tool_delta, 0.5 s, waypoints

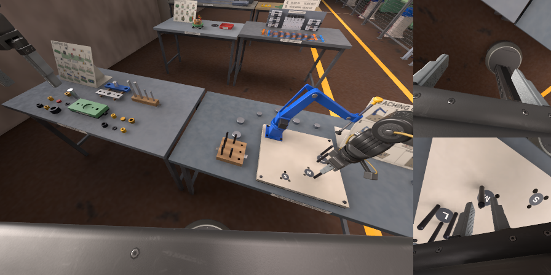R 538 578 262, 0 100 0, -92 0 -40, 28. L -423 178 308, 0 100 0, 100 0 -3, 110. Base. Head 2 52. Camera 669, 0 79 61, 100 0 0

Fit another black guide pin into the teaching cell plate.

R427558477500500500500 L500500500 B500500500
